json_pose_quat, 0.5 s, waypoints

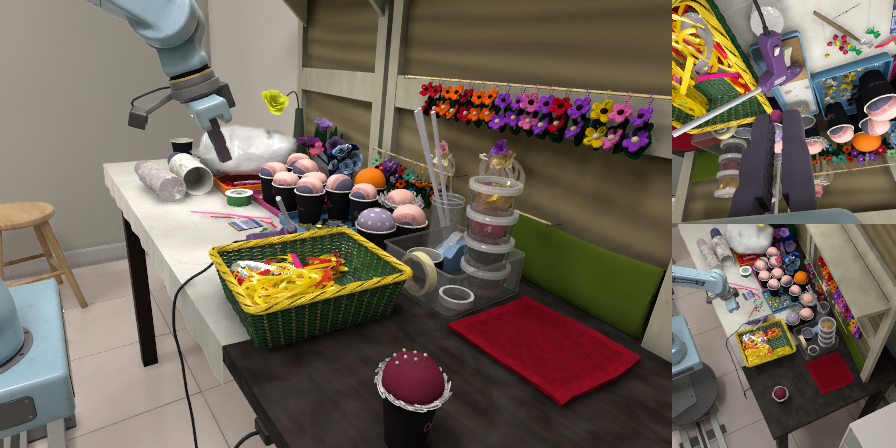R 431 -73 199, 33 -3 -94, 13 99 1, 7. Camera 208 -717 335, 53 77 -35, 83 -55 5
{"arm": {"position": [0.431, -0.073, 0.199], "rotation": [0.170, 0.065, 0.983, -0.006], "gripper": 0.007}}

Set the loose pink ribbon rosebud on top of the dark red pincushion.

{"arm": {"position": [0.424, -0.274, 0.194], "rotation": [0.172, 0.253, 0.951, -0.052], "gripper": 0.006}}
